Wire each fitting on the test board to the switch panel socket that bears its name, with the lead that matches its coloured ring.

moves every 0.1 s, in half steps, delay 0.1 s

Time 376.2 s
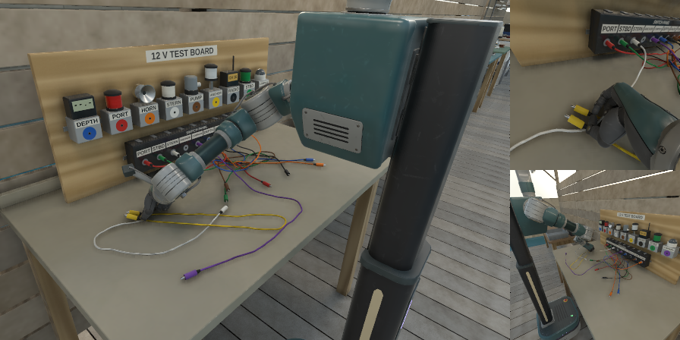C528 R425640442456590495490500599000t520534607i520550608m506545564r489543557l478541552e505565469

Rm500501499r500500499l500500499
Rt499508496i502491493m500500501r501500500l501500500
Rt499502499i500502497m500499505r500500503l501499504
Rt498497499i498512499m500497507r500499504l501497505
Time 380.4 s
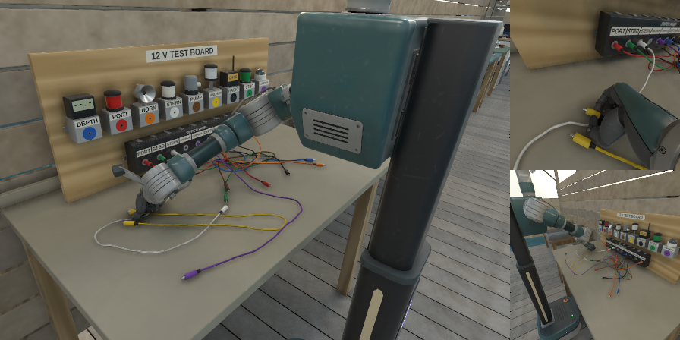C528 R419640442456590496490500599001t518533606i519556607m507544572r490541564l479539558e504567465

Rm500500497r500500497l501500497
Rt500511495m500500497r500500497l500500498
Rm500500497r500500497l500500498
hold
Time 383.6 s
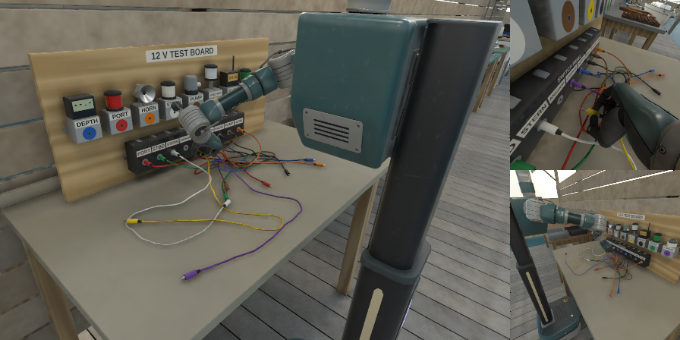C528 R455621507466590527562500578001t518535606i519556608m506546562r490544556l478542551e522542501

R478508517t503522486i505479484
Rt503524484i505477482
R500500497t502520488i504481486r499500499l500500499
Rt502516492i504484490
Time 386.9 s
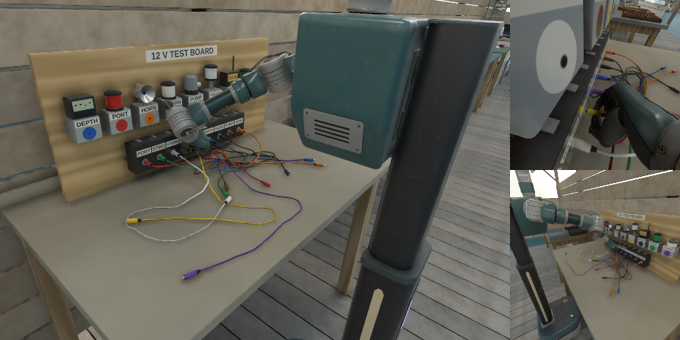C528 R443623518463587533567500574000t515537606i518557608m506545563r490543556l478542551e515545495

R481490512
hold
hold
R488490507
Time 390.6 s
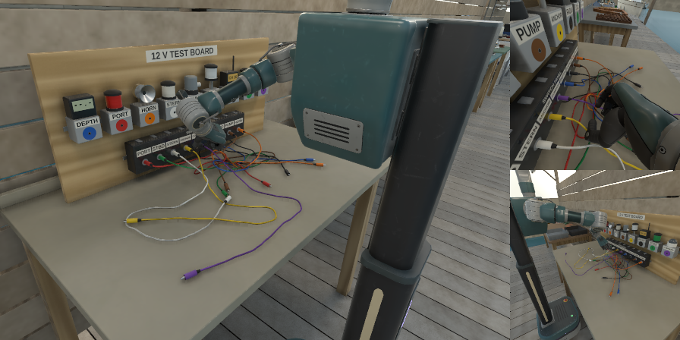C528 R460611504468586540578500563014t517526607i517568608m506543574r490541565l479539559e521538501

R521492475499554498500e461478477
R521490475499554498500e464480477
R519488475499554498500e467482478
R520492477497554500500e474482483
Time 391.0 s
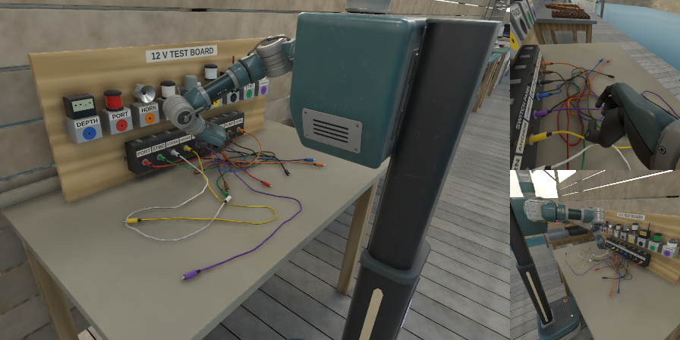C528 R466609499488586549597500524014t517526607i517568608m506543574r490541566l479539559e513534497

R518492478497554500500e478480485
R520492477497554500500e483486488
R520490477497554500500e493498495
R521492478499554498500e499508498
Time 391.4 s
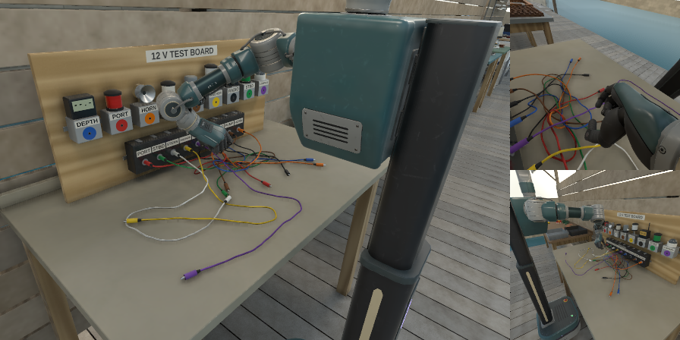C528 R471608495508587549599500484014t517526607i517568608m506543574r490541566l479539559e509530493

R522494480499554498500e504498502
R522496480498554501500e501486504
R521496481498554501500e510486510
R522496480498554501500e518500516
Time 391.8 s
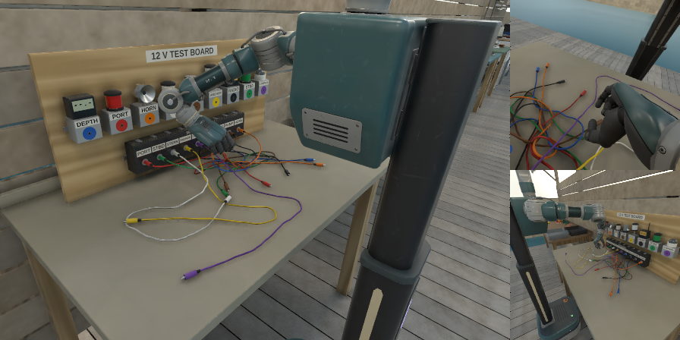C528 R476607491524587543587500451014t517526607i517568608m506543574r490540566l479539559e509528494

R522498480498552501500e527510522
R522504480498552501500e527512522
R522508483499554498500
R519512485500554500500
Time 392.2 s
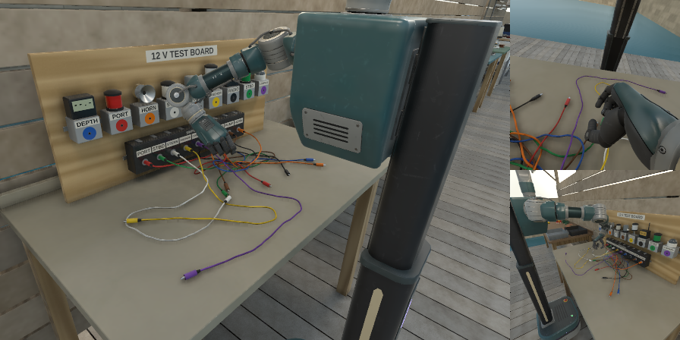C528 R481607487537588530562500422014t517526607i517568608m506543574r490540566l479539559e515529499

R514516489498554501500
R508518494498554501500
R504522499498554501500
R501524502500552503500
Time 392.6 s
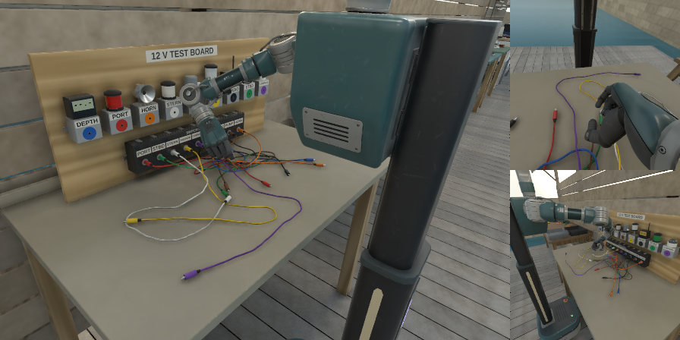C528 R484611485547588510522500402014t517526607i517568608m506543574r490540566l479539559e523532504

R498522504500552503500e542526518
R495522507500554500500
R491522512500554500500
R490522513501552502500
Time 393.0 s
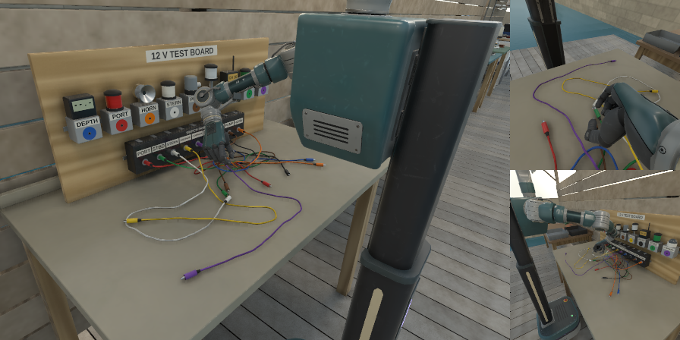C528 R484615485547588494488500401014t517526607i517568608m506543574r490540566l479539559e532537508

R487522513501552502500
R487522513500554503500
R488522514500554503500
R490522513501554502500
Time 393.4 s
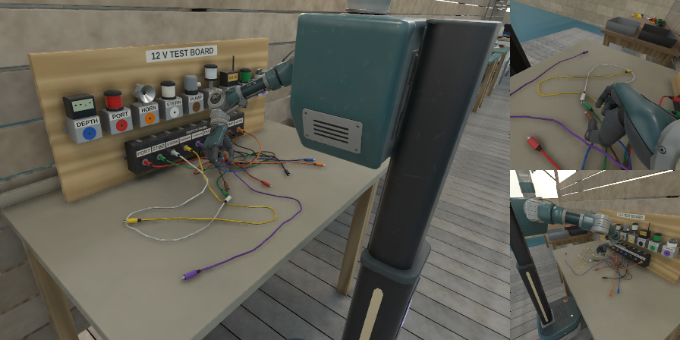C528 R480621488539589475447500415014t517526607i517568608m506543574r490540566l479539559e540540510

R488522514501554502500
R490522513501552502500
R489520511501548502500
R491516507500540500500
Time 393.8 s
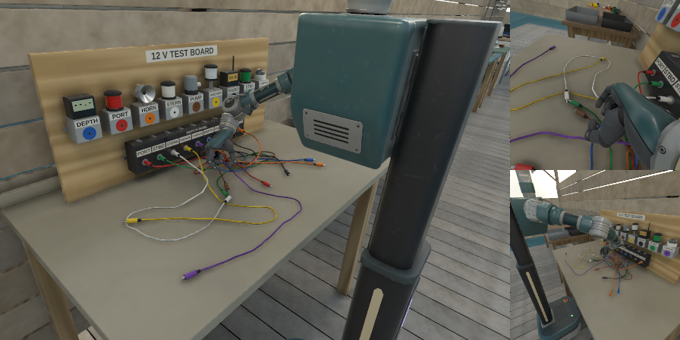C528 R478626491526589463419500442014t517526607i517568608m506543574r490540566l479539559e550542512

R494512505500530500500
R497506502501522502500
R499502498
hold
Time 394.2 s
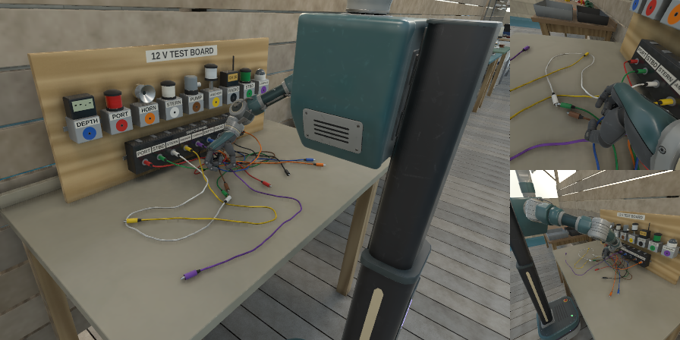C528 R476628492518589459409500459014t517526607i517568608m506543574r490540566l479539559e555542513

hold
hold
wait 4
R506504488506500501500t500505500i500495500
R513512477511502504500
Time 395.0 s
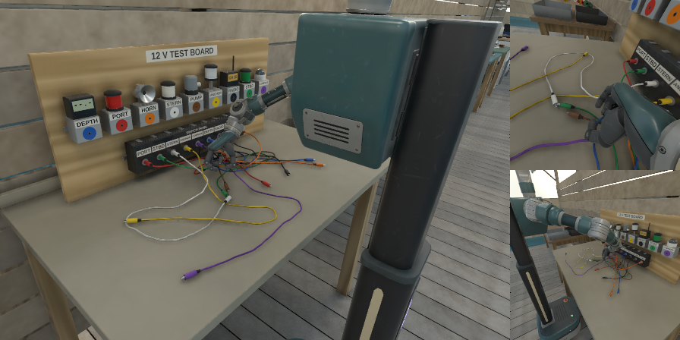C528 R476629492518590459409499459014t517526607i517567608m506543574r490540566l479539559e555542513

R519518470515502506500i501495500
R521520465518502506500t500502500
R520524467519502505500
R516528472518502506500t500498499i500498499
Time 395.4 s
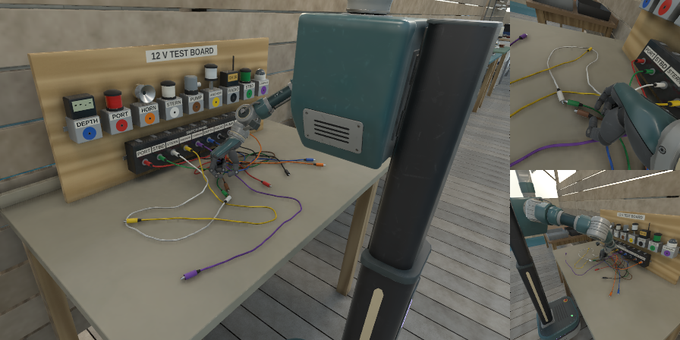C528 R480633486513594469408500461006t517531607i518562608m506543574r490540566l479539559e560541514

R511528481515502506500t500502498i500495498m500500499r500500499l500501499
R506524488512500506500t500500499i500499499m500501500r500500501l500500501
R501518494507500502500t501504499i501496499m500500499r500500499l500500499
R502514496503500500500t500497501i499506501m500500501r500500501l500500501
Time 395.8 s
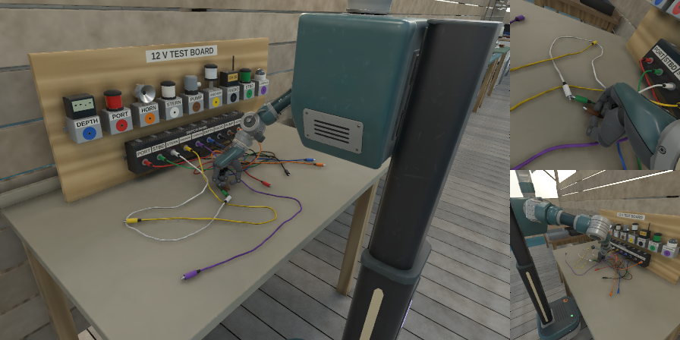C528 R481638484509597478408500461004t517532606i519559606m506543573r490540566l478539559e560540514

R502512496t500493502i498513503
R502510496t499492502i497516504
R499506496t499496500
R493498495i499504500
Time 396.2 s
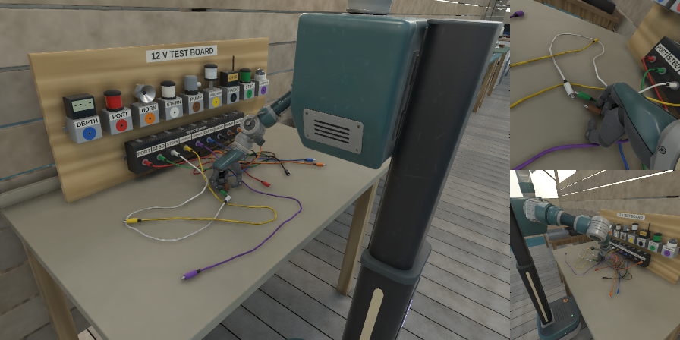C528 R481640483509597479408500461016t517526607i517571608m506543574r490540566l478539560e559541514

R496496495i500501500
R498496497i500499500
Ri500498500
R500496497i500497500
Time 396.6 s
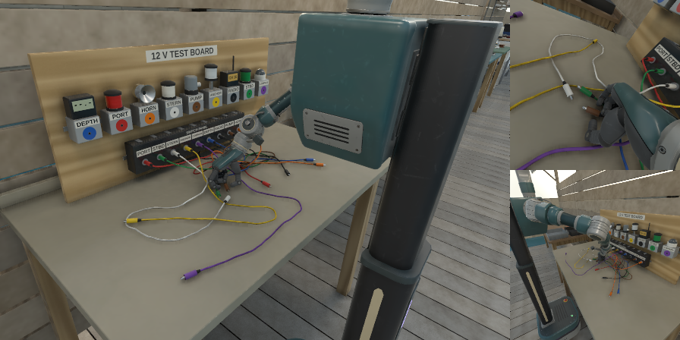C528 R480640483509597479408500461017t517526606i517572608m506543574r490541566l478539560e559541514

Rt500501500
Rt501503500i501495500
Ri501495500
Rt501503500i501495500
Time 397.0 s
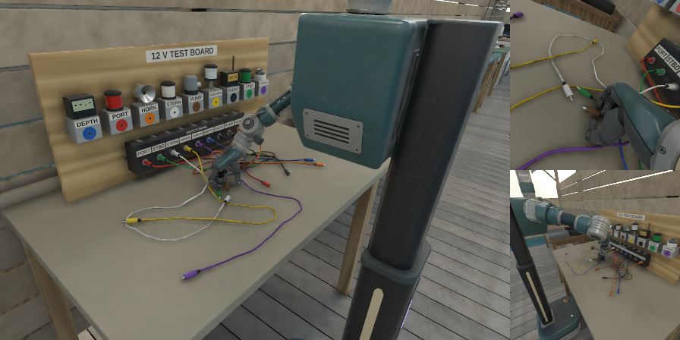C528 R480639483509597479408500461013t517527606i517568608m506543574r490541566l478539560e559540514

Rt500502500i500495500
Rt500502500i500495500
Rt500502500i501495500
Rt500503500i501495500
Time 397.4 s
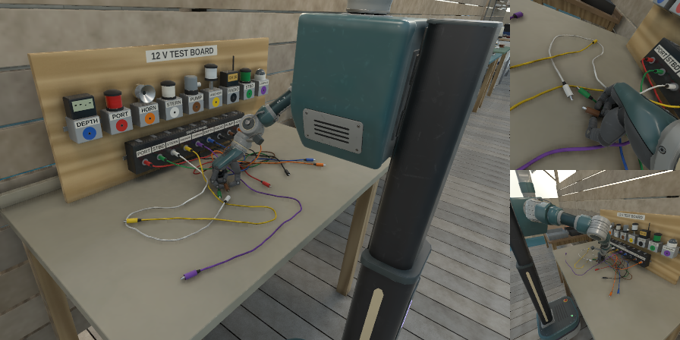C528 R480639483509597479408500461007t518530607i518562608m506543574r490541566l478539560e559540514

Rt500503500i501494500
Rt500503500i500495500
Rt500500499i500499499
Rt501504498i501495497m500500499r500500499l501500499
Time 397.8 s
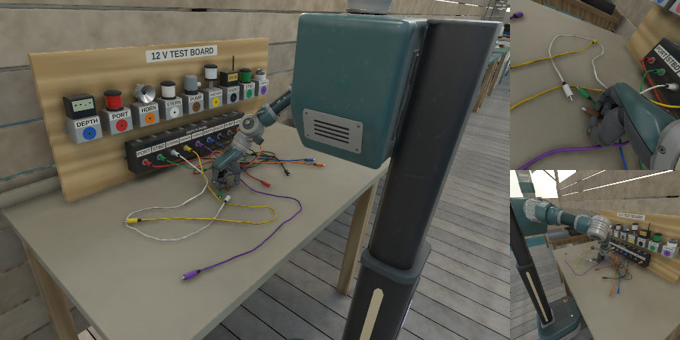C528 R480639483509597479408500461002t517533607i518557609m506543574r490541566l478539560e559540514

Rt501509495i502491494m500500497r500500497l501500497
Rt501512495i502488494
Rm500500497r500500497l501500497
Ri502489494m500500497r500500497l501501497
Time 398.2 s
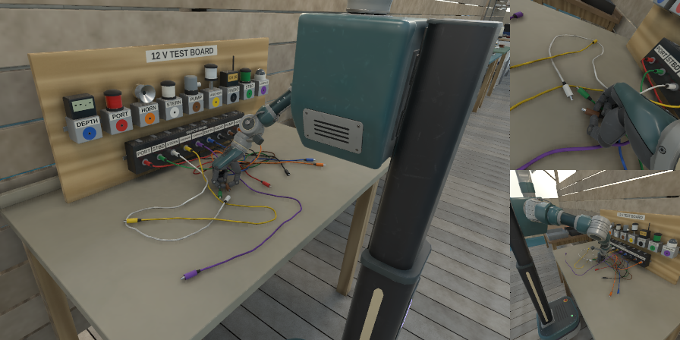C528 R480639483509597479408500461001t518534606i519556608m506543571r490540564l479539557e559540514

Rt501511494m500500497
Ri502488493m500500497r500500497l500500498
Rm500500497l500500498
Rm500500497r500501497l500500498
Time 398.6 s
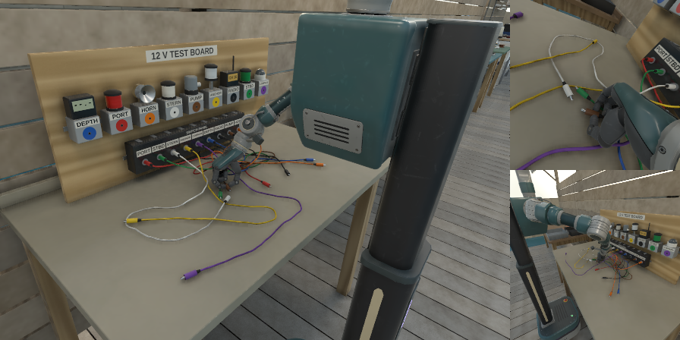C528 R480639483509597479408500461000t517534606i521556608m507543568r490540560l479540554e559540514

hold
Rt502512494m500501497r500501498l500501498
hold
Rr500501498
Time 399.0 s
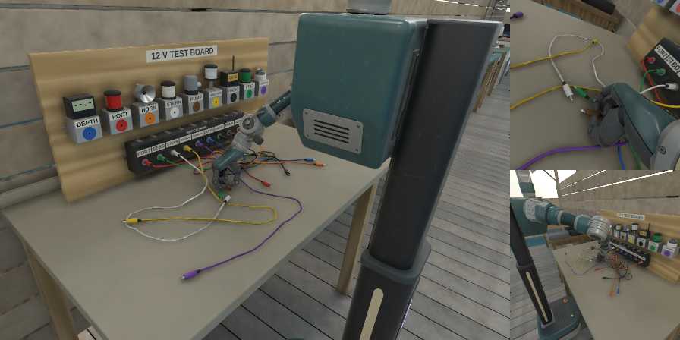C528 R480639483509597479408500461001t517534607i522556608m507544565r490541558l479540552e559540514

hold
hold
R500494497
R500484497t503520488i501481487m500500501r499501501
R500466497502496499500t505529479i503474478l500500501
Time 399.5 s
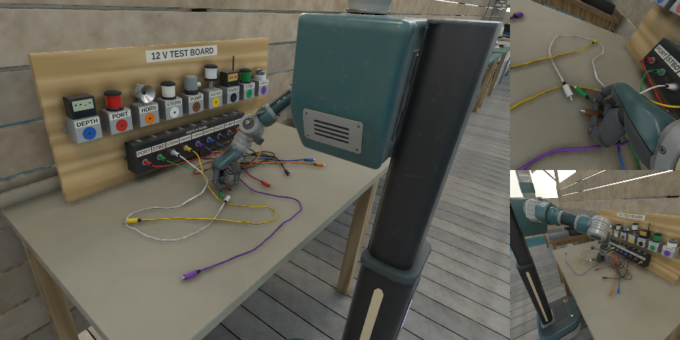C528 R480639483509597479408500461001t517534607i522555608m507544563r490542556l478541551e559540514

R499450496502488499500t506531475i505472474r500501500l500501500
R499448496502472496500m500501499
R499454496502456493500t506530476i507471474
R498462497502448493500r500500499
